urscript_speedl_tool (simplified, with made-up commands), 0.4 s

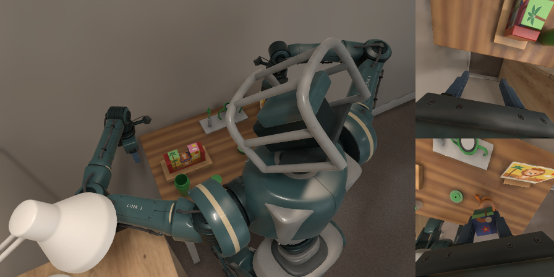R 203 753 763, 1 100 0, 58 0 81, 39. L -334 843 594, -2 100 0, 38 0 -93, 68. Base. Camera 969, -5 79 61, 100 6 0

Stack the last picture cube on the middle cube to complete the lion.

right: speedl(in_tool([0.159, -0.255, -0.005, 0.01, 0.01, -0.79]), a=5)
right: rq_move(178)
left: speedl(in_tool([0.000, 0.000, 0.000, 0.00, 0.00, 0.00]), a=5)
left: rq_move(97)
set_base([0.000, 0.000, 0.000])
